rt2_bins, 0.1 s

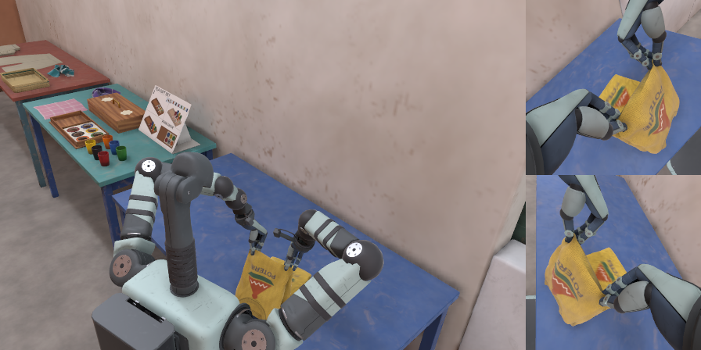R 437 -66 209, -40 14 -90, 87 37 -33, 0, tips 13 29 106, 18 41 105, 3 41 105, -11 38 102. L 437 57 206, -41 -13 -90, -86 38 34, 1, tips 13 -29 105, 18 -43 106, 3 -42 106, -11 -39 103. Base. Camera -469 -562 1151, 72 47 -51, 56 -83 2

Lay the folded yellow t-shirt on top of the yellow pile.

0 133 128 125 129 130 128 255 128 128 128 128 128 128 128 128 128 128 128 128 133 128 125 129 129 128 255 128 128 128 128 128 128 128 128 128 128 128 128 128 128 128
